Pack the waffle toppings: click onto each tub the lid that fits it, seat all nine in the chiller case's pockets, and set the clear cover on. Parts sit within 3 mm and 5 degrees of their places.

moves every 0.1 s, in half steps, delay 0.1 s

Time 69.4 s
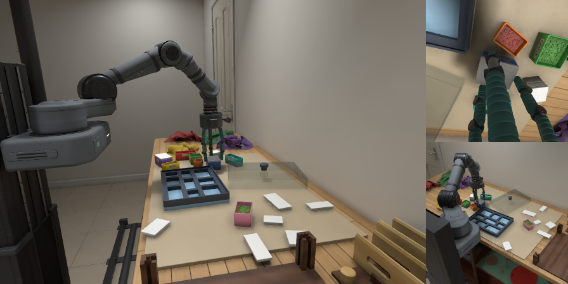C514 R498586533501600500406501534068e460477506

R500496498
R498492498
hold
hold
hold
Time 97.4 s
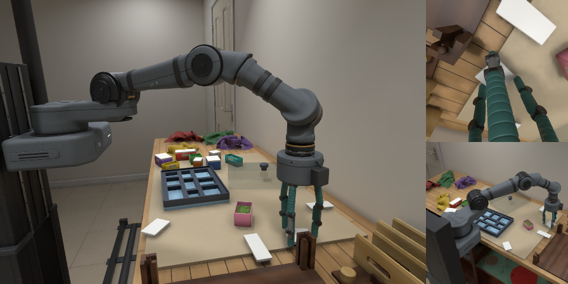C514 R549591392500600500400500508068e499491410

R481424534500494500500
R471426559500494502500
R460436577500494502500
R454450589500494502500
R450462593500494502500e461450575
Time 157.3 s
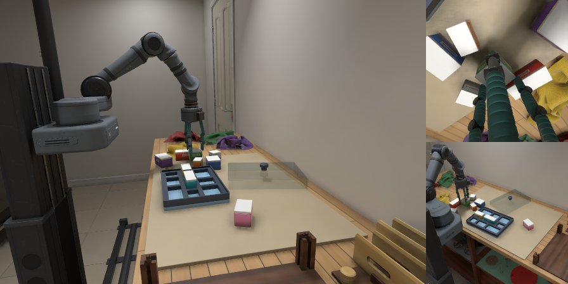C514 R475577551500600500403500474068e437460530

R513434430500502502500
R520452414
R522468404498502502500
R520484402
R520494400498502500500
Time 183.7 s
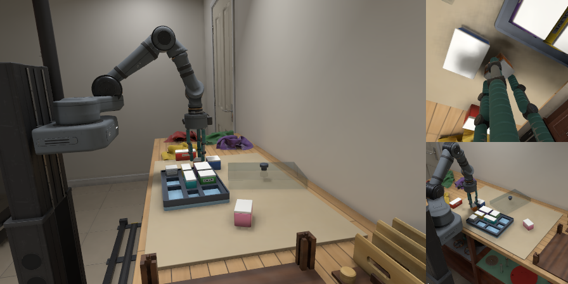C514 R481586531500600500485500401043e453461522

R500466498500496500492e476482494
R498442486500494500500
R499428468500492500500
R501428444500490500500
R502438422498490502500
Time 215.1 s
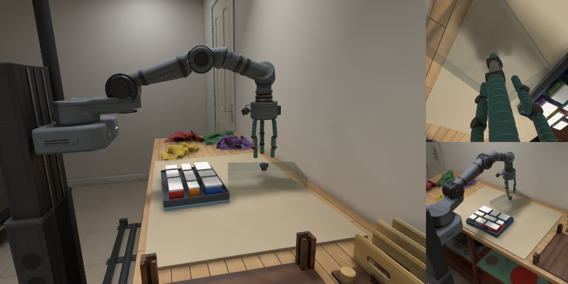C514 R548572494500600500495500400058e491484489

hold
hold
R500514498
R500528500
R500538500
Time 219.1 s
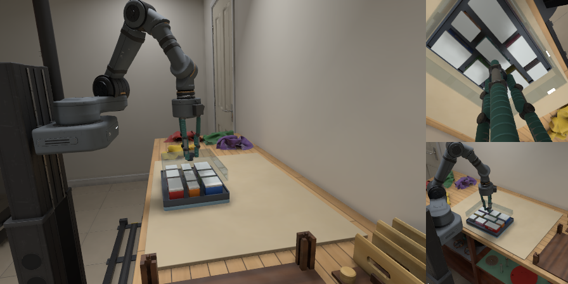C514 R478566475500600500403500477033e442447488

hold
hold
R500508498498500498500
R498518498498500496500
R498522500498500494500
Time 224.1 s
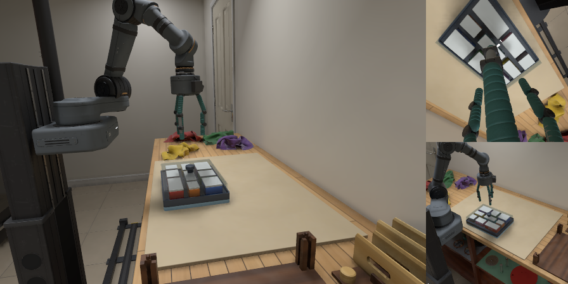C514 R478547475499600500403499477090e432440492

done
